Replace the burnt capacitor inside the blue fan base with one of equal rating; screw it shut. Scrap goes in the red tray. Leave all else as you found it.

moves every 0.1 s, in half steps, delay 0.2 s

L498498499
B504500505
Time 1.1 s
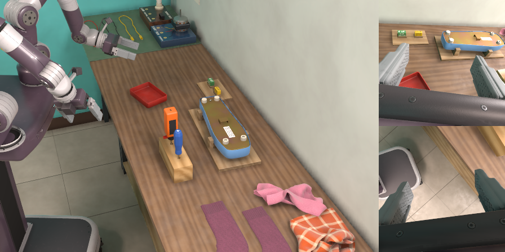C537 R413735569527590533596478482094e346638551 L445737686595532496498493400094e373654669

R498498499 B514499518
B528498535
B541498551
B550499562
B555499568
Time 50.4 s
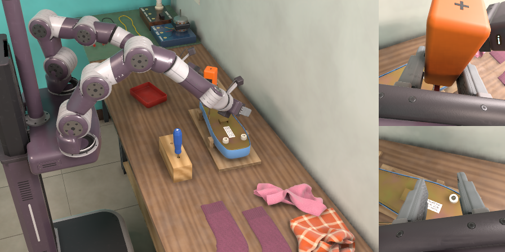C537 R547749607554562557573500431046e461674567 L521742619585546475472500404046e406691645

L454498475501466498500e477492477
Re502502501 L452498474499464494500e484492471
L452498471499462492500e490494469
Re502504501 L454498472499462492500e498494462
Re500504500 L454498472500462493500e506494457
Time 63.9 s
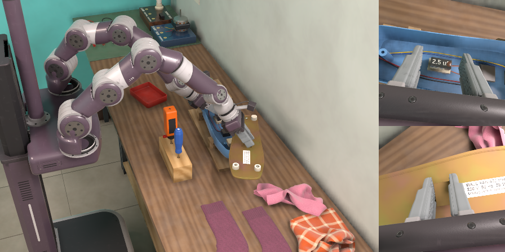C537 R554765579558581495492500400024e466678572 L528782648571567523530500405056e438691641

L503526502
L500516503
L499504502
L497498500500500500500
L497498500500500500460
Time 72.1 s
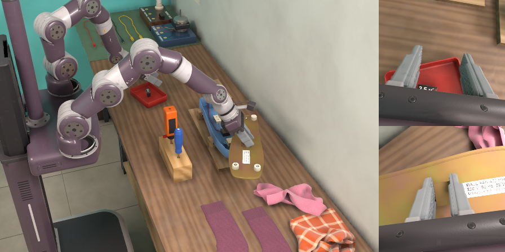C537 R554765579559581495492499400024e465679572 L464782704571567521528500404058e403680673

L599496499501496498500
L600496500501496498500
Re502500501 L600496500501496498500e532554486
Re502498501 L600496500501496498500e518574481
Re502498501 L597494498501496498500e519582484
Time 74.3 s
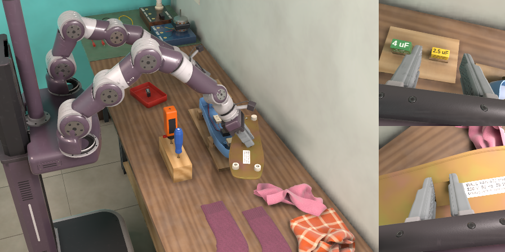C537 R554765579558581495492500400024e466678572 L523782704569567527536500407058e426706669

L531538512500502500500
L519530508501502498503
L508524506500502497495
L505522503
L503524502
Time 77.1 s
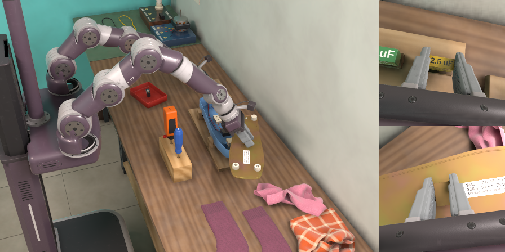C537 R554765579558581495492500400024e466678572 L532797708570567525534500406036e438716674

L495430469
L494416457e478448469
Re502502501 L495414445e483440468
L495430428e485446462
Re502504501 L493450409499502502500e479472453
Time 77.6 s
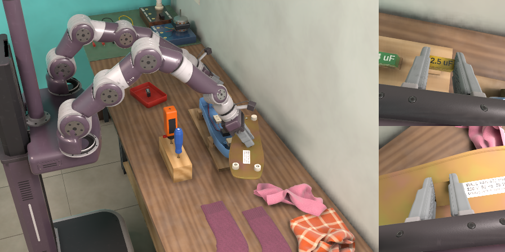C537 R554765579558581495492499400024e466678572 L532783703570567525534500406036e434707670

Re502502501 L493472395e475498448
L494490388498504499500
L493500385498504499500
L492500387
L492502387499504502500
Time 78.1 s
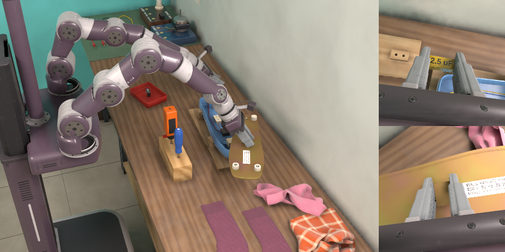C537 R554765579558581495492499400024e466678572 L531772680570567525533500406036e428702657

L491510391
L493522417
L495534445498502499500
L496544468
L498544479
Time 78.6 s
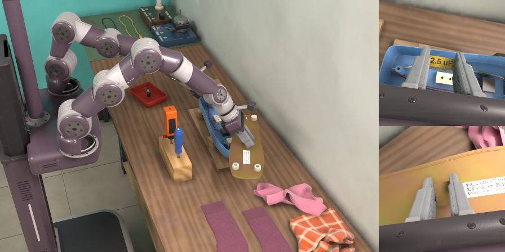C537 R554765579558581495492500400024e466678572 L530773655571567523531500405036e425707646

L496528488
hold
hold
L496498502
hold
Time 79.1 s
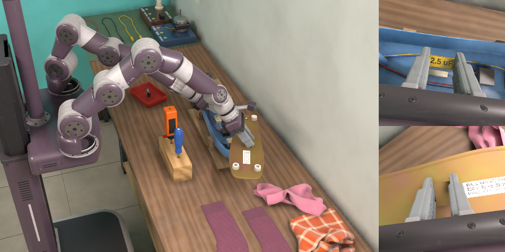C537 R554765579558581495492500400024e466678572 L530783648571567522530500405036e426714643

L498500503
L496504502
L496506502
L496508502
L496510502
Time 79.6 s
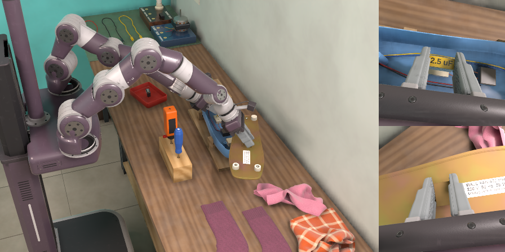C537 R554765579558581495492500400024e466678572 L529784648571567522530500405036e426714643

L496510502e507502500
L496508502e507500500
L497508500e507504500
L496512499e504510501
L496510499
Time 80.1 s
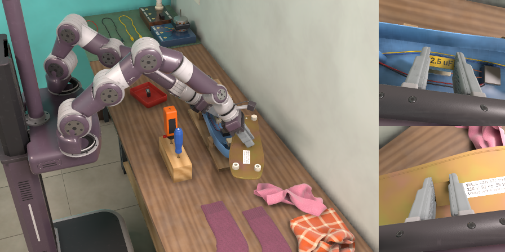C537 R554765579558581495492500400024e466678572 L529786648571567522530499405036e426715643

L496512499
L496514499
L496516499
hold
L496510499
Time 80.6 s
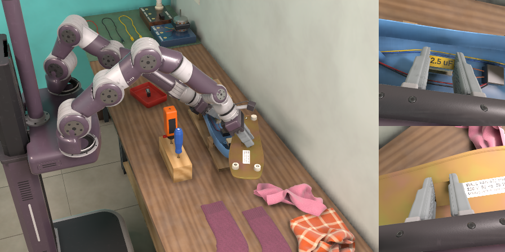C537 R554765579558581495492500400024e466678572 L529788648572566523530500405036e427717643

hold
hold
L496502499
L496498499
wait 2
L496496499500500500520
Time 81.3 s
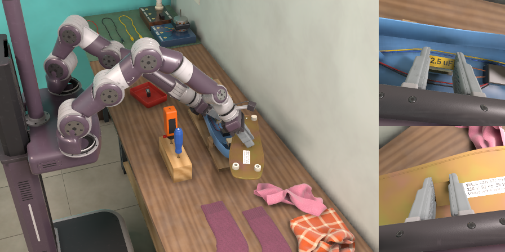C537 R554765579558581495492500400024e466678572 L529789648571566523530500405036e427717643

hold
hold
hold
L496494502
L487464498
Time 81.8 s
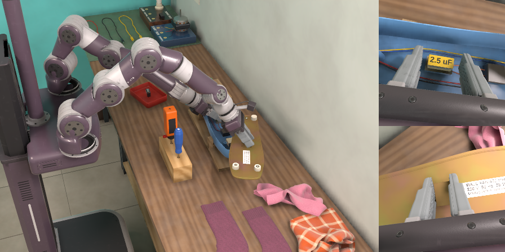C537 R554765578558581495492500400024e466678572 L529789648571566523530500405056e427717643

R495496507500498500500 L475434497497500500538
R488494538500492500500 L470422508493498500500
R481494572501486498500 L469430527488496499500
R480496591500484500500 L472446546478492497500
R479500593500482500500 L476462559468488497500
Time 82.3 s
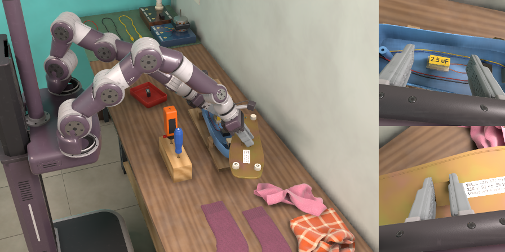C537 R554765581558581496494500400024e465678573 L525778648571567521531498405094e422707644

R477500591500482500500 L478472565465486497500
R474500589501482498500 L478472570465486497500
R469500589501482498500 L476470572465486497500
R466502586500480500500 L476472572465486497500
R466504586502480501500 L475476570467486499500
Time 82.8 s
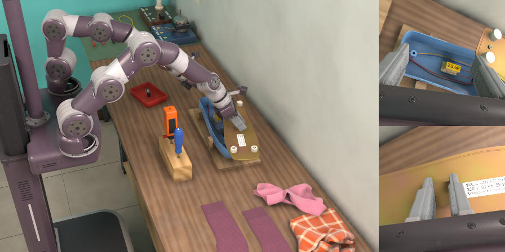C537 R548765605559581505509499400024e463678582 L519768662572569510539473412094e418691653

R464506585502482501500 L474476568465486497500
R463512579500484500500 L474474568465486497500
R466516569500484500500 L474472568465488497500
R476524544 L474474568465488497500
R487528518 L477474567465488497500
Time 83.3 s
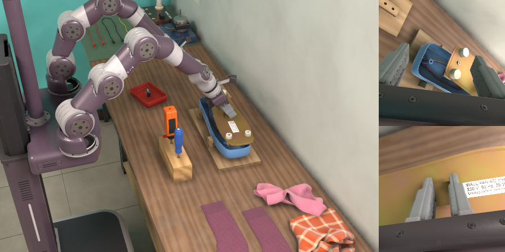C537 R541766625557581514524499403024e459679592 L514762679573568500547448429094e423673666

R495532504 L477474567465486497500
R498530499501498498500 L477472567467486499500
R497520498 L477470567468486497500
R495504497500500500500 L478472563468488497500
L484482540480492498500
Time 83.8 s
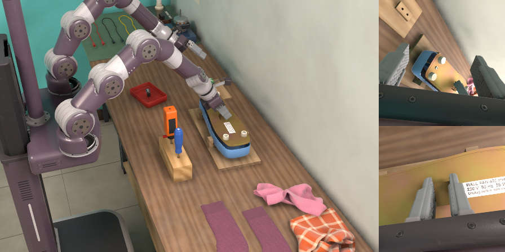C537 R537775634556581517530500405024e461683596 L507755698576563487553427458094e419671678

hold
hold
hold
R500498497
hold
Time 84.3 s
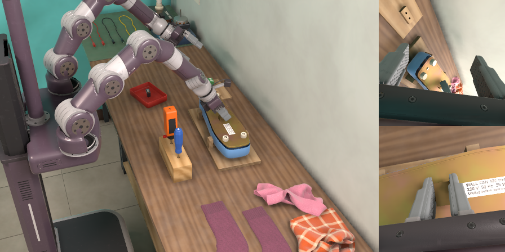C537 R536776634556581517530500405024e461684596 L505751707579559482554420473094e417672684

hold
L500496497
hold
hold
hold
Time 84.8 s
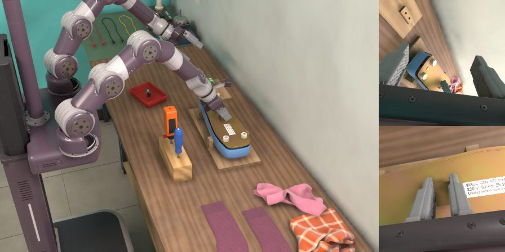C537 R537776633556581517530500405024e461684596 L505751707579559482554420472094e417672684

R496498499
R496500502
hold
R497502498
R497502498
R497502498
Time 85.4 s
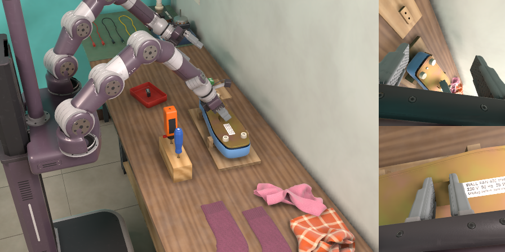C537 R537776634556581517530500405024e461684596 L505751707579559482554420472094e417672684

hold
hold
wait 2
R498500496
R498502496
R497504498
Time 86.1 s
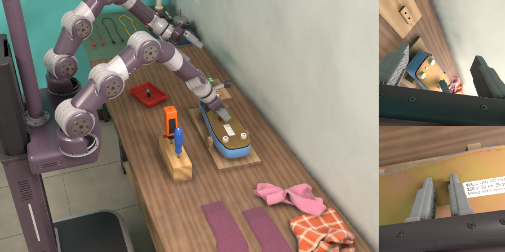C537 R536777634556581517530500405024e461684596 L505751707579559482554420472094e417672684

R497504498
R497504498
R497502498
hold
hold
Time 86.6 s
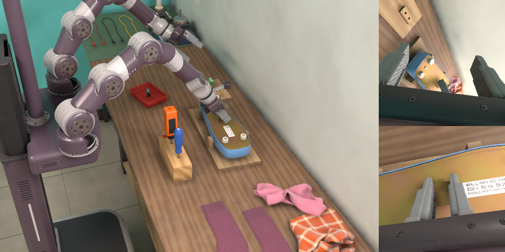C537 R536779634556581517530500405024e462685597 L505751707579559482554420472094e417672684

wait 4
R498498496
hold
R497498498
hold
R497500498500502500522
hold
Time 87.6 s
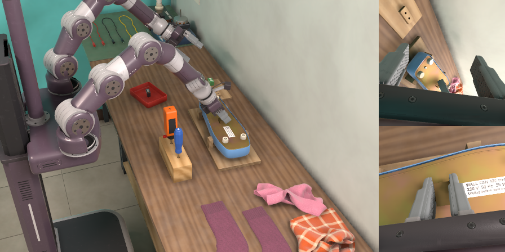C537 R536779634556581517530500405024e462686597 L505751707579559482554420472094e417672684

hold
hold
R492486497
R485462494
R476444488 L488498475500502503480
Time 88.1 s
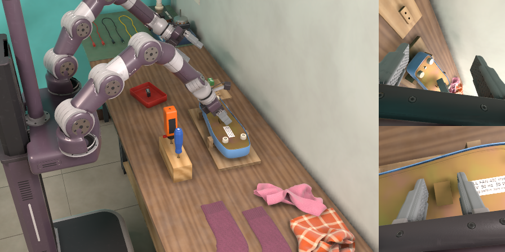C537 R536779634556581517529499404046e462686597 L505751707579559482554420472094e417672684

R475440480501498498500 L473496434504504508500
R481446457502496497500 L462494402506504512500
R493456427503494492500 L458496390510506514500
R500466410504492491500 L456498393510506514500
R498472406504490491500 L450502401510506514500
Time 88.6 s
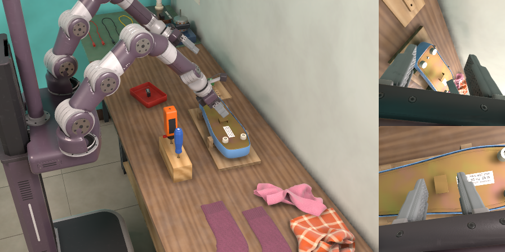C537 R532767629557580518531500405046e456675591 L500751696575563482557424470074e414667677

R496476404504490491500 L442504405511508515500
R495476403504490491500 L434506407511510515500
R496476402506490492500e463508437 L429510410514510515500e475488473
R499476401506490492500 L425512415517510514500e451478455
R500476402503490492500 L420514419520512514500e444484458
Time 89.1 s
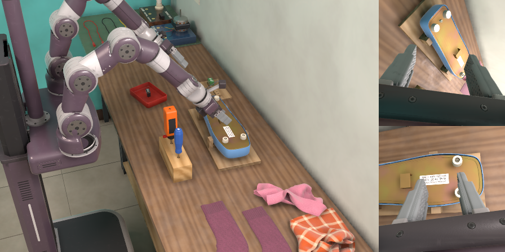C537 R533760608562575526538500408046e448672574 L489751673567573485563434460074e404658662

R499474404503490492500 L415518423522512513500e441490463
R501470405504490491500 L418520430525514513500
R500472402505492489500 L425522437529516511500
R500472402505492489500 L438520446531518508500
R501470405503490490500 L451518451533518506500
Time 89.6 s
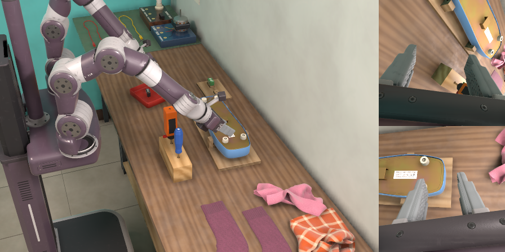C537 R533752580564568536548501412046e441673560 L467755651556583494566452442074e390654651

R501476422503492492500 L470514452533518501500e501504481
R500490458 L488510448533518499500e521502473
L503506441532518493500e533504464
R500498503498500499500 L510504434531518490500
L513504423530518489500
